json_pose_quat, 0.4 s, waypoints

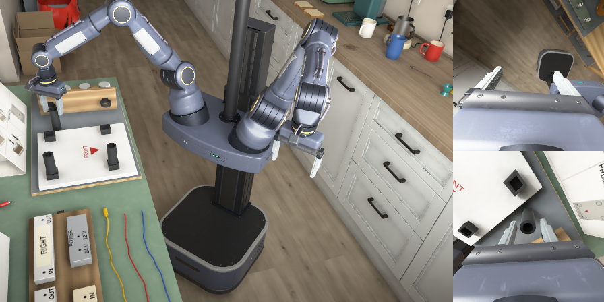R 425 -513 944, 0 0 -100, 30 -95 0, 50. L 356 416 1114, 0 0 -100, 0 -100 0, 110. Base. Camera 1268 657 1879, -69 -35 -63, -51 85 9
{"right": {"position": [0.425, -0.513, 0.944], "rotation": [0.001, -0.988, -0.152, 0.002], "gripper": 0.050}, "left": {"position": [0.356, 0.416, 1.114], "rotation": [0.000, 1.000, 0.000, -0.001], "gripper": 0.110}, "base": [0.000, 0.000, 0.000]}

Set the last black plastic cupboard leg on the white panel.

{"right": {"position": [0.425, -0.512, 0.924], "gripper": 0.021}, "left": {"rotation": [0.000, 1.000, 0.000, 0.000]}}
